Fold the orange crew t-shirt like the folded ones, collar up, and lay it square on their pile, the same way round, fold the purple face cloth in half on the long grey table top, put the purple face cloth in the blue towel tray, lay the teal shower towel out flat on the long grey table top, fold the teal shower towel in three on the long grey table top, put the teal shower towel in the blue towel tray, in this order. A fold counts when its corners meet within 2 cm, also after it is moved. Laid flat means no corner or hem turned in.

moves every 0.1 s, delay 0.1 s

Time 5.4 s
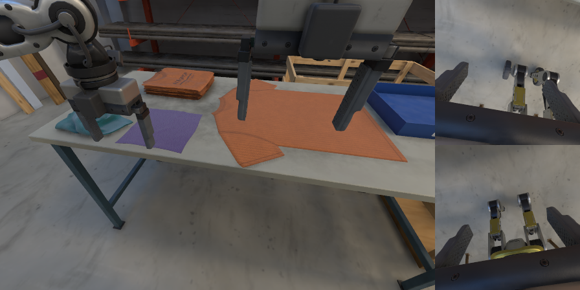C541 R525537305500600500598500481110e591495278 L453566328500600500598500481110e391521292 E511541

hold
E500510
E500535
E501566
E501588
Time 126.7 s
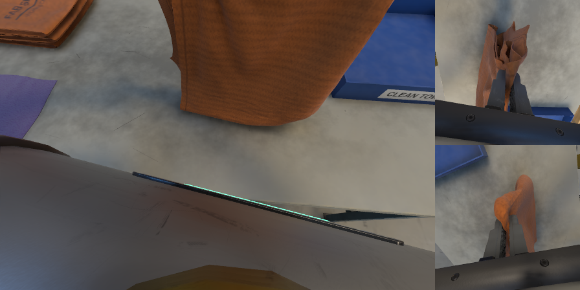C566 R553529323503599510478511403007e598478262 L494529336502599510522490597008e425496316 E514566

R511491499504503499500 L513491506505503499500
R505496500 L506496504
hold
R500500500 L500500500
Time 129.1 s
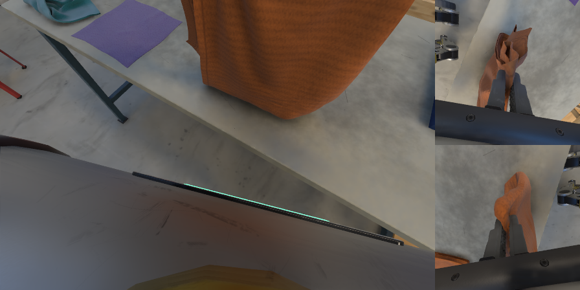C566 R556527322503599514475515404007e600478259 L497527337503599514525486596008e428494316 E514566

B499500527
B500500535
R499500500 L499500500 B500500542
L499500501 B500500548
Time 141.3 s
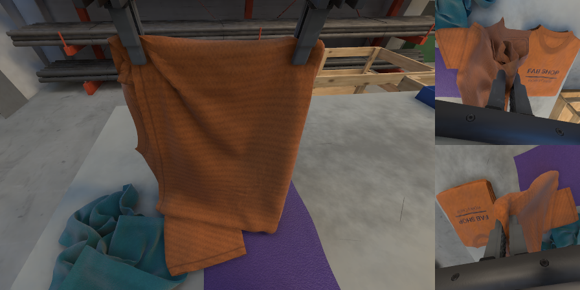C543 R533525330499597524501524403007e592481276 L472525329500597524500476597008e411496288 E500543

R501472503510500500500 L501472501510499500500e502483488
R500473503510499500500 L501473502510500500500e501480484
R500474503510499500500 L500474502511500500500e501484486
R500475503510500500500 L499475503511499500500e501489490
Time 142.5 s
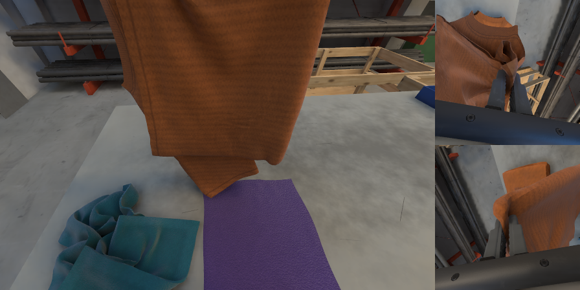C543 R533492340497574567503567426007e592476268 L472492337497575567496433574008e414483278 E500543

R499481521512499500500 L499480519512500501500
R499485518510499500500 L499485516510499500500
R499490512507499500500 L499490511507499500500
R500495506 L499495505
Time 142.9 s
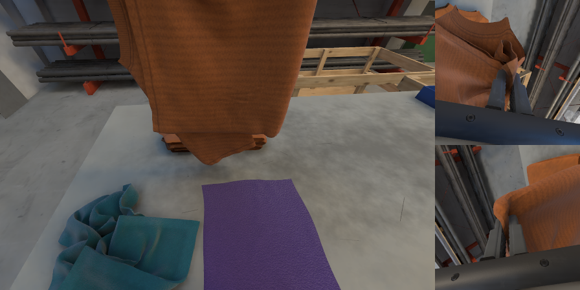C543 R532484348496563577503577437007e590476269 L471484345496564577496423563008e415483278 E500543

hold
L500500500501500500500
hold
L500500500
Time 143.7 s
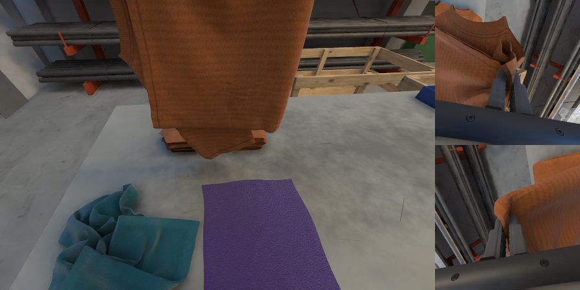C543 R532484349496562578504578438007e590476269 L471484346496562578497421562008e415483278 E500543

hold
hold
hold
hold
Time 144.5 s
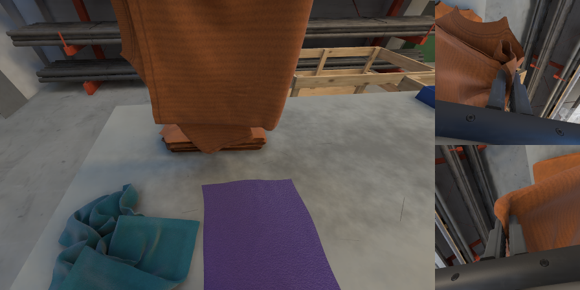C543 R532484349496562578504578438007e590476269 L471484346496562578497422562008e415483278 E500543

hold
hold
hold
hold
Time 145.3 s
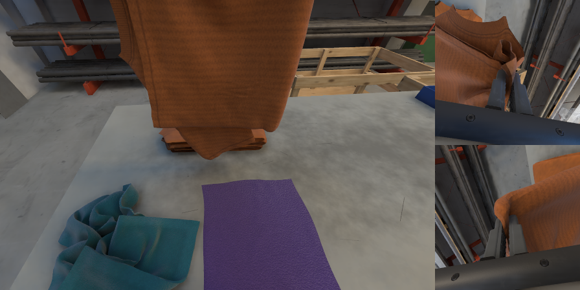C543 R532484349496562578504578438007e590476269 L471484346496562578497422562008e415483278 E500543

hold
hold
hold
hold
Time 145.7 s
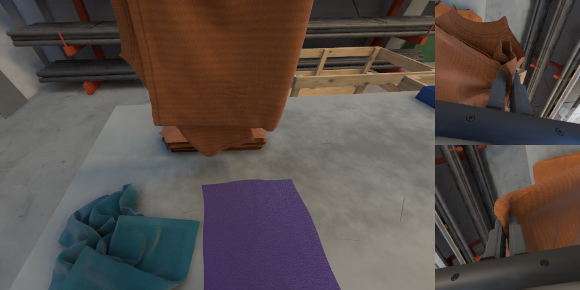C543 R532484349496562578504578438007e590476269 L471484346496562578497422562008e415483278 E500543

hold
R500499508502500500500 L500500508502500500500
R499499517503500500500 L500499516503500500500
R499501524504500501500 L499500523504500500500
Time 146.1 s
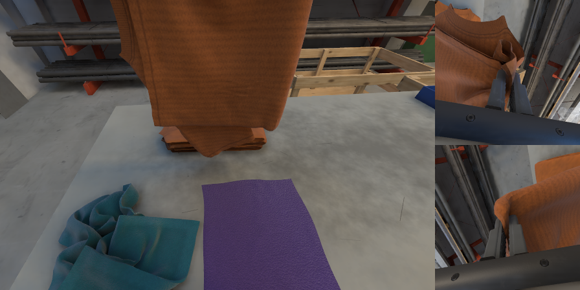C543 R532483353496561579504579439007e589477271 L471483349496560580497420560008e415483279 E500543

R499500528506500501500 L499500527506499500500
R499500528507500500500 L500500528507499500500
R500500528506500500500 L500500528507500500500e505502506
R500500527506499500500 L499500527506500501500
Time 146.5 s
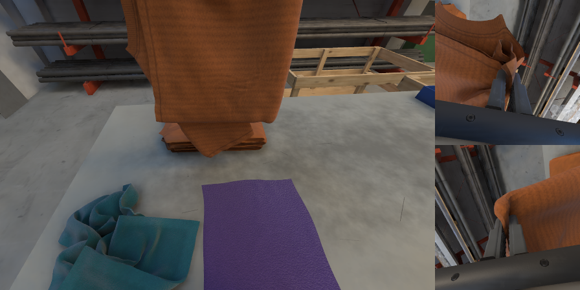C543 R531484365495554584503584446007e587479276 L471484361495554584496416553008e417485283 E500543

R499500526506499500500 L499500525506500501500
R499501525506500501500 L499501524506499500500
R499502524506500501500e494503508 L499501523506499500500
R499502523506500500500 L499502522506500500500
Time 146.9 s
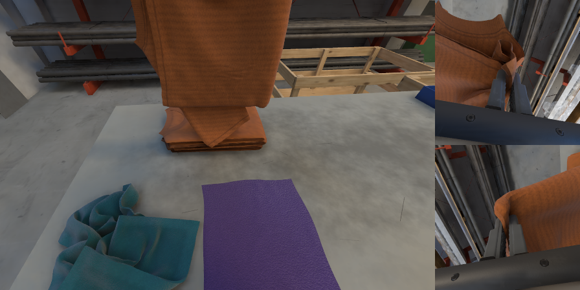C543 R531484377494547588503588453007e584481281 L471484372493546588497411546008e420487286 E500543

R499503521506500500500 L499504521506500500500
R499506520505500501500 L499506521505500500500
R499510520504500501500 L499509520504500500500
R499513519504500500500 L499513519504500500500
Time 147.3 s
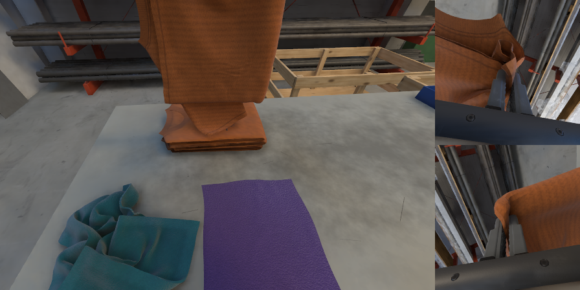C543 R530487386493540591502591460007e582484285 L470487382493540591497408540008e421490289 E500543

R499516518504500500500 L499517518504500500500
R499518517504500500500 L499519517504500501500
R500520517504500500500 L499520517504500501500
R499523517503500500500 L499521517504500500500
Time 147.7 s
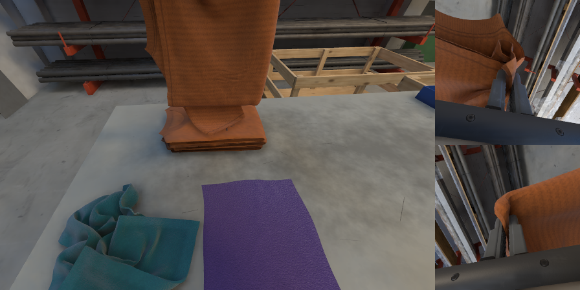C543 R530495394494535593502594465007e581488290 L470496390493535593498406535008e421495293 E500543

R498523516503500500500 L499523516504500500500
R499523516504500500500 L498524516503500500500
R500524516504500501500 L498523516503500500500
R499523516504500501500e495510509 L499522517504500500500
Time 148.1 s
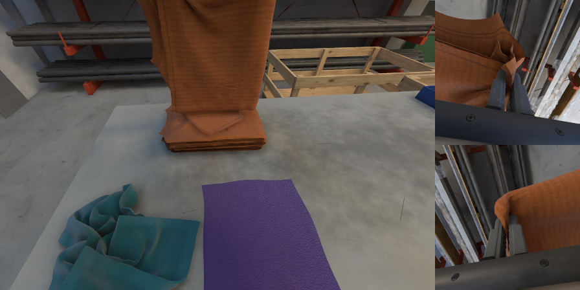C543 R529506401493531595502595469007e580493294 L469506397493531595498405531008e421501297 E500543

R499522517504500500500 L499522517504500500500
R499520516503500500500 L499521516504500500500
R499520516503500500500 L499520516
R500519517 L499520517502500501500
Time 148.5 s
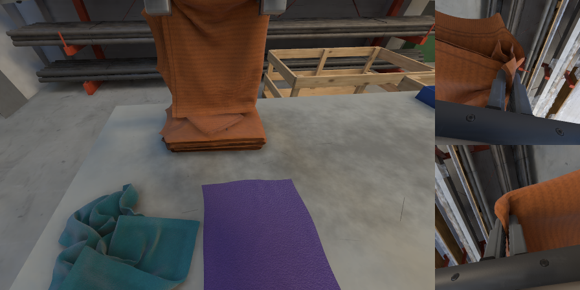C543 R529516409493526596501596474007e577498299 L469516405493527596498404527008e422507300 E500543

R499519517502500500500 L499519517503500500500
R499519517502500500500 L499519517503500500500
R499519516502500500500 L499519516
R499519516502500500500 L499519516502500500500
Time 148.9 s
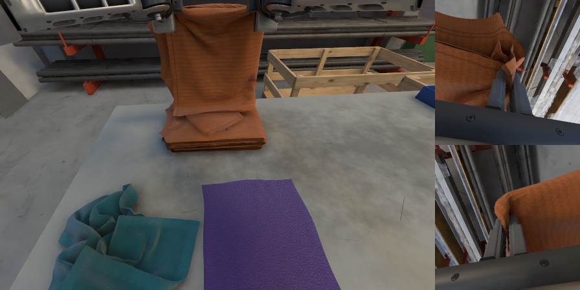C543 R528525416493524597502597476007e573506304 L468524412493524597498403524008e426513304 E500543

R500519517503500500500 L499519516502500500500e510511506
R499520517 L499520517502500500500e512511506
R499520516502501501500 L499520516503500500500
R499519516502501501500 L499520516
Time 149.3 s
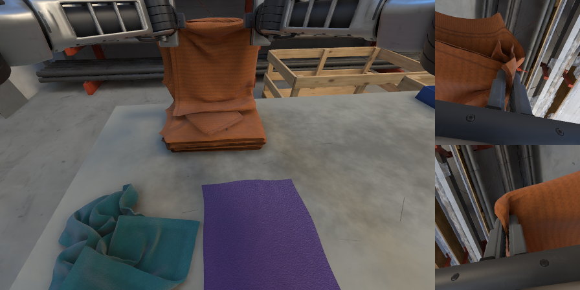C543 R528534424493521597501598479007e567515308 L468533420493521598498402521008e430519307 E500543

R499518516502500500500 L499519515502500500500
R500514512502500500500 L499514512
R500510508 L499510508
R500504503501500500500 L500504504501500500500
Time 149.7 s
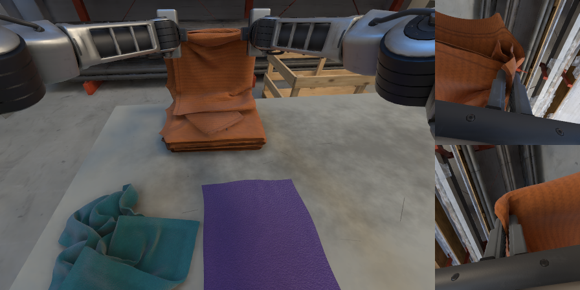C543 R528540429493519598501598481007e561522310 L467540425493519598498402519008e436524309 E500543

R500501501
hold
hold
hold
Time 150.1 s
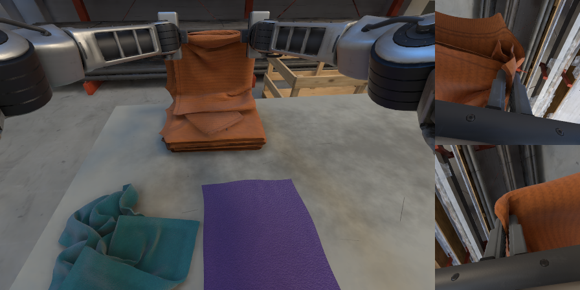C543 R527541430493519598501598481007e560523310 L467541426493519598498402519008e436525309 E500543

hold
hold
L500499500
hold
L500499500
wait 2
R500504496500500500500 L500504496
R501509492 L500509491500499500500
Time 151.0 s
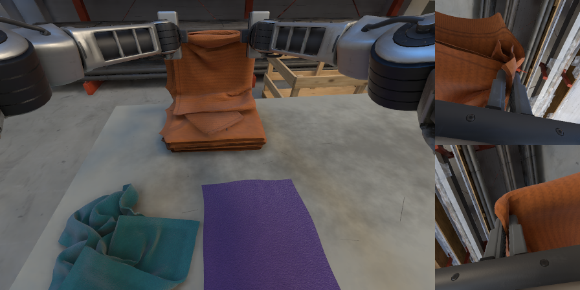C543 R527541429493519598501598481007e561523310 L467540425493519598498402519008e435525309 E500543

R502513488499500500500 L500514487499499500500
R502516485 L501517485
R501517484499500500500 L501518484499500500500
R501517484499500500500e514498498 L501517484
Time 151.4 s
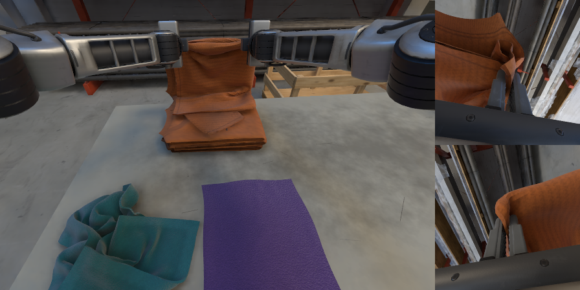C543 R528547424493521598501598479007e570522309 L468547419493520598498402520008e429526307 E500543

R501517484499500500500 L501517484499500500500
R502517484499500500500 L501518484498500500500
R501517484498500500500 L501518483
R501517484498500499500 L501517483499499500500
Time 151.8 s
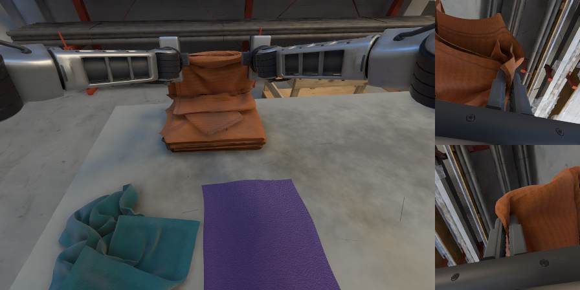C543 R529555416493523597501597477007e576523308 L468555412493523597498403523008e424528306 E500543

R501517483498500499500 L500517483498499500500
R502518483497500500500 L501517483497500500500
R502518483497500500500 L501518483497500500500
R501518483497500500500 L501518483497500500500e494502498
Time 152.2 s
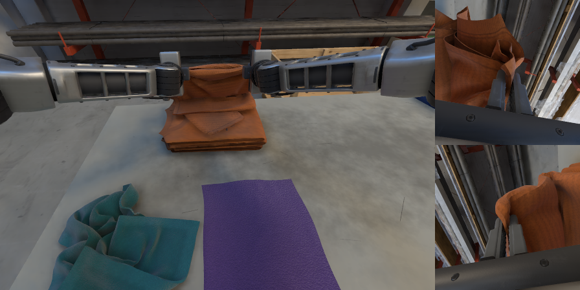C543 R529563409493527596502596473007e581524307 L469563404492526596498404526008e420530305 E500543

R501517483497500500500 L501517483497500500500e495499498
R501517483497500500500 L501516483497500500500e493502497
R501517483497500500500 L501516482497500500500
R501516482497500499500e505499498 L501516482497500500500
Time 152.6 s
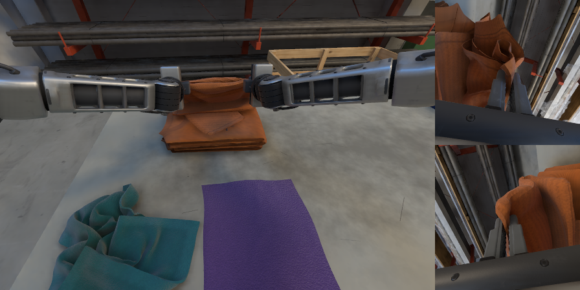C543 R530571401493531595502595469007e585526306 L469571396493531595498405531008e417532304 E500543

R501516482496500499500 L501517482496499500500
R501516482496500500500 L501517482496499500500
R501517481496500500500 L502516481496500499500
R501516481496500500500 L501516481496500499500
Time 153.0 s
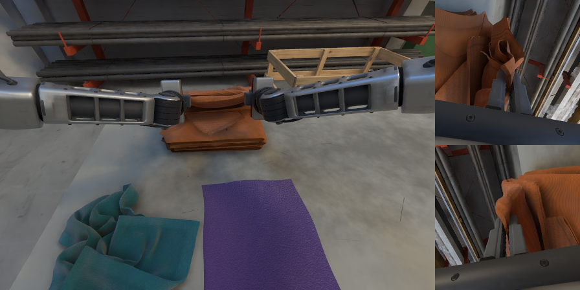C543 R530578393493537593503593464007e587526304 L470578388492536593497407536008e415534303 E500543

R501515481496500500500 L501516481496500500500
R501516482495500499500 L501516481495500500500
R502517482495500499500 L501516482495500500500
R501517483495499500500 L501517483495500500500
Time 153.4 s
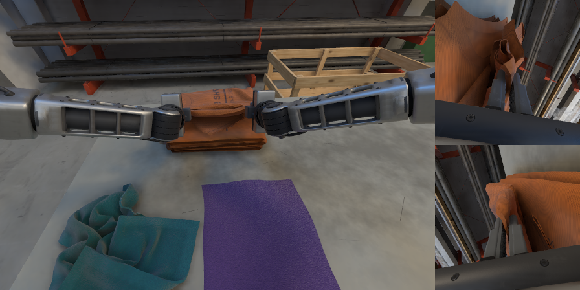C543 R531585385493543590503590457007e590527303 L470585380492543590497410542008e413536302 E500543

R501514487496499500500e502501499 L501514486496499500500e500502500
R501509491e500500500 L501509491
R500504496499500500500 L500504496499500500500
R500502499
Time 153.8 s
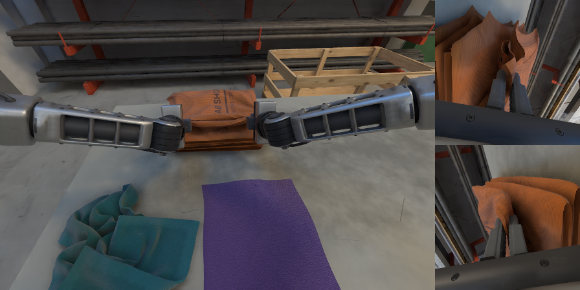C543 R531590379492546588504589454007e591528303 L471590374492547588496411546008e413537302 E500543

hold
L500500500
hold
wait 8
R500501498499500500500 L500501498499500499500
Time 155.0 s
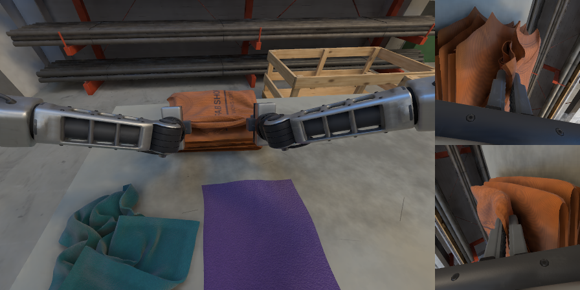C543 R531590379492547588504588453007e591528303 L471590374492547588496412547008e413537302 E500543

R500502495498500500500 L500502495498500499500
R500502493497501500500 L500502493497500500500
R500502492497501500500 L500502492497501500500
R500502493498500499500 L500502494
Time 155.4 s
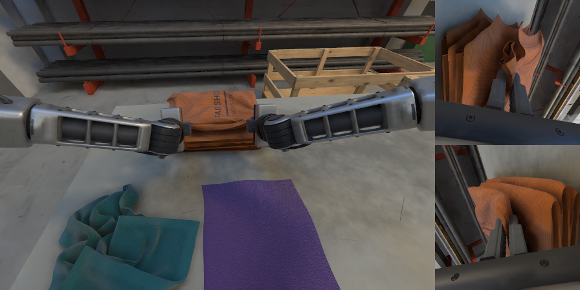C543 R531591377493550586503587450007e591527303 L471591372493550586496413550008e412537301 E500543

R500502496499500499500 L500502495499500499500
R500501498499500500500
L499500500499500500500
hold
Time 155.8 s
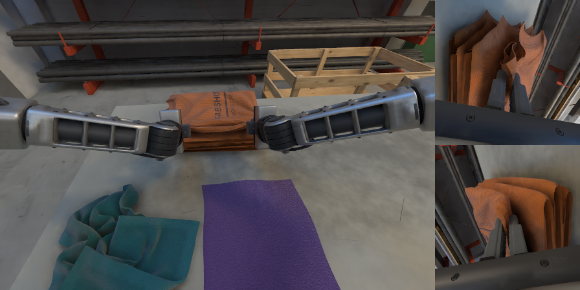C543 R531592375493551586504586449007e592527303 L471592370494551586495414551008e411537301 E500543

L500500500
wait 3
L500501499
hold
hold
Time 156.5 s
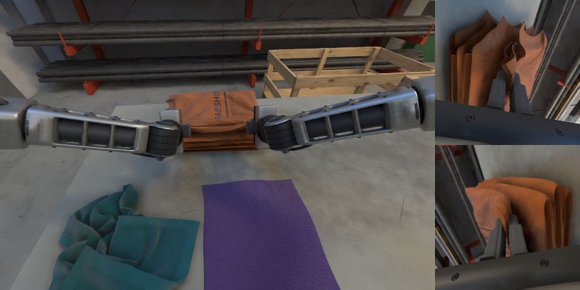C543 R531592375493551586504586449007e592527303 L471592370493551586496414551008e411537301 E500543

hold
R500500500500500500527 L500500500500500500526
hold
hold
hold
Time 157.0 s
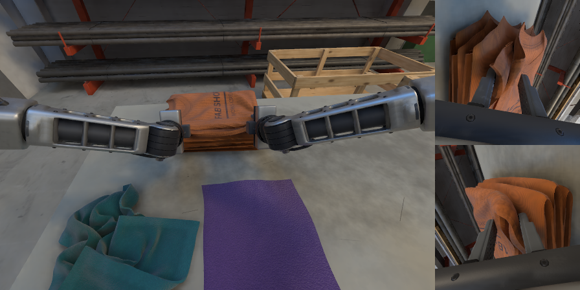C543 R531592375493551586504586449034e592527303 L471592370493551586496414551034e411537301 E500543

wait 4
R500500495 L500500496
R500500490499500500500 L501500491499500500500
R501500486 L501500486
R501500484499500500500 L501500484499500500500
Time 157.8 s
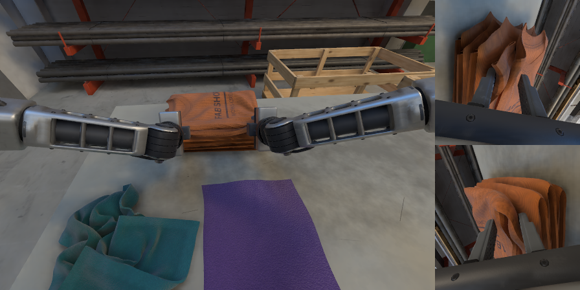C543 R531592372493552585504586449034e593527302 L471592367493552585496414551034e410537301 E500543

R502500483498500500500 L501500483
R502499484e504495497 L502499483498500500500
R501500484499500500500 L502499484
R501500483498500500500 L501498484498499500500
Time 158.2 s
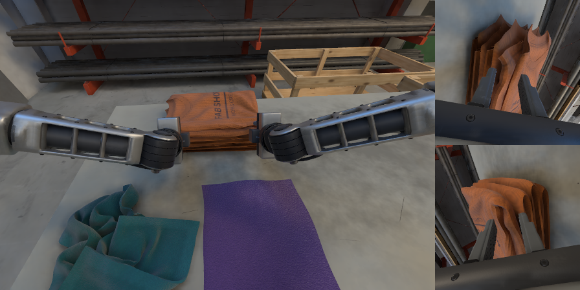C543 R532592364493553584504585447034e595526300 L472592359494553584496415553034e409537300 E500543

R501499483497500499500 L500498484497499500500
R501497484496500499500 L501497484496500500500e498493500
R501496484495500500500 L501497483495500500500
R501495484494500500500 L502495484495500500500
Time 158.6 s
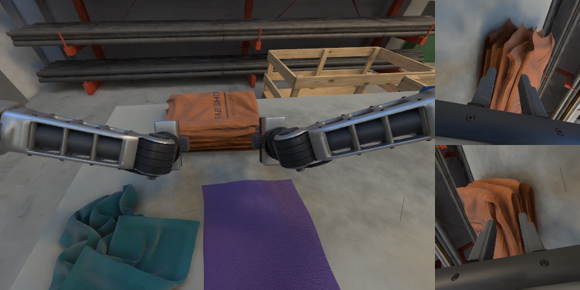C543 R532590357493558581505581442034e598523299 L472590352493558581495419558034e408534299 E500543

R501495487495500500500 L501495488496500500500
R501496492 L501497492497500500500
R501499497499500499500 L501498496498500500500
R500500499
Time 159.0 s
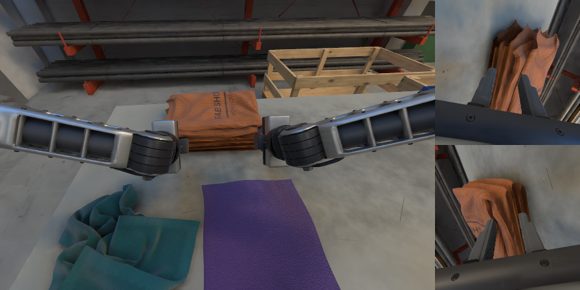C543 R533589353494562578505578438034e599521297 L473589348493562578495422562034e408533299 E500543

hold
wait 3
L499500501
hold
hold
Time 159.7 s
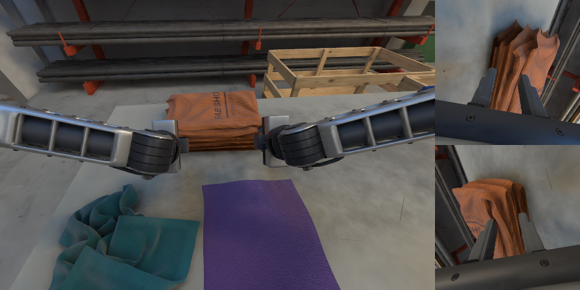C543 R533589353494562578505578438034e599521297 L472589348493562578495422562034e408533299 E500543

hold
R507498494496500500500e505492494 L498498493496500500500
R515496488491500500500e512487487 L496496486492500499500
R522494482488500499500e521488480 L494494479488500499500
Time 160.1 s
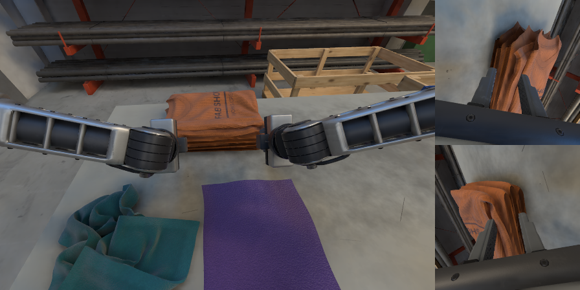C543 R536588350494567574505574433034e602518294 L471588345494567574495426566034e406531298 E500543

R526494479486500499500e527495475 L493494476486499499500
R527493477485499499500e527496472 L493493474485499499500
R527493477484499498500 L493492474484499498500
R527493477484500498500 L492493474484500498500
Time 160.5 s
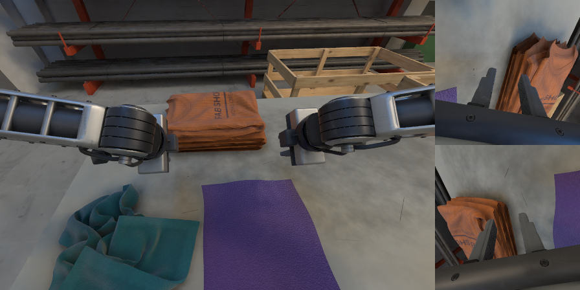C543 R548585340495582557508557418034e613515283 L468585334495582557492443582034e401527294 E500543

R527493477485500499500e521505473 L492493474485500499500
R528492476485499499500e520509473 L492492473485499499500
R527493477485499499500 L493492475485499499500
R520493482488500499500 L495494480488500499500
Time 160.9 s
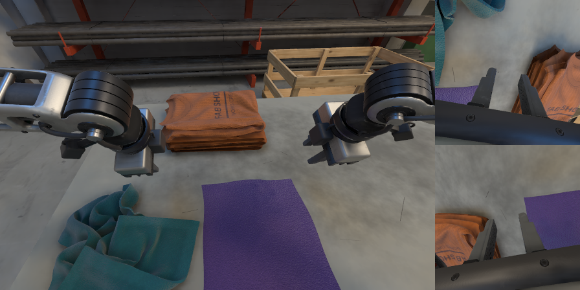C543 R560581330496593537509537408034e622517271 L465581322496593537490463592034e396524289 E500543

R514496488491500499500 L496496486492500499500
R508498494 L498498493
L500500498498500500500
L500500500
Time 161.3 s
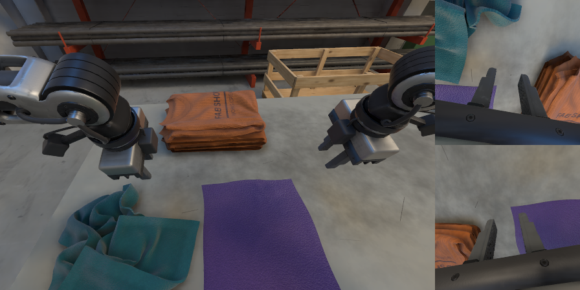C543 R564580326496595530510530405034e624518268 L464580318497595530490470595034e395523288 E500543

hold
E500503
E500519
E500545
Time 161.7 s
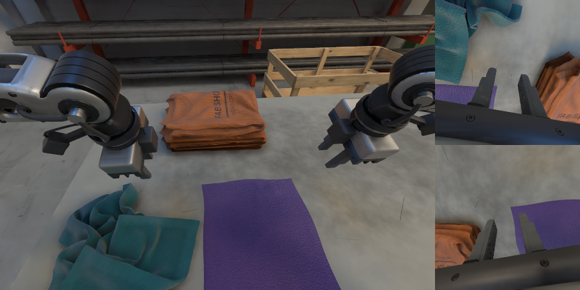C544 R564580327496595530509530405034e623517268 L464579319497596529490471595034e395523288 E500544

E500568
E500574
E500556
hold
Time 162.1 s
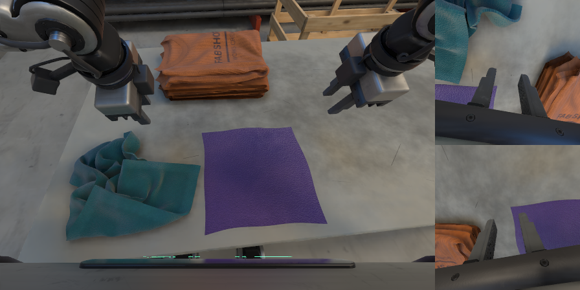C560 R564575329497595530509530405034e624513270 L465575322497596529491471595034e395519291 E500560

hold
hold
hold
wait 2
R498502494498500500506 L510502495499500500506
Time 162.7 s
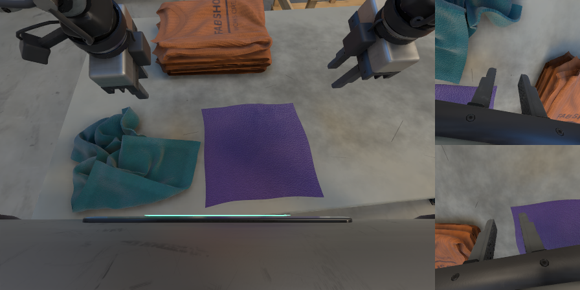C563 R564575330497595530509530405034e624512271 L465575322497596529491471595034e395518292 E500563

R496504488496500499500 L522505490497500500500e518495516
R494508484495500499500 L531509486495500500500
R493512482494500499500 L534512484494500500500
R493515481493501499500 L534515482493500499500
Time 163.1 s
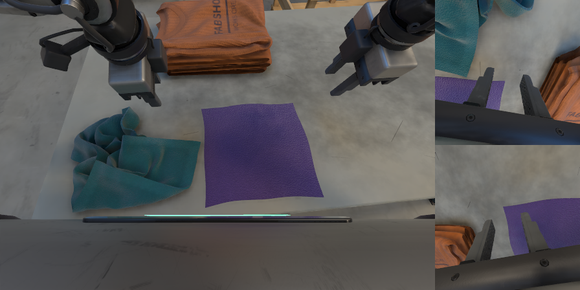C563 R562577324498597524509524403040e623512272 L475578317497597524491476597040e407518301 E500563

R493517481493501500500 L531517483493500499500
R492519482494500500500 L528519484494501499500
R493521483494500499500 L526521485494501499500
R494523483493500499500e494501511 L523523486494500499500
